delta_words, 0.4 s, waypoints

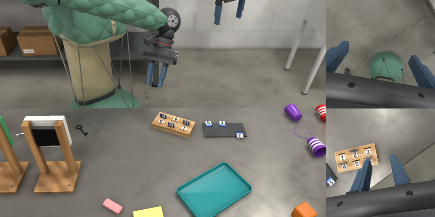R -23 536 799, -20 87 -46, -92 0 40, 34. L 258 401 1050, 0 100 0, -81 0 -59, 110. Camera 681, 1 63 77, 100 -1 0

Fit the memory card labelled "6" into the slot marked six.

done
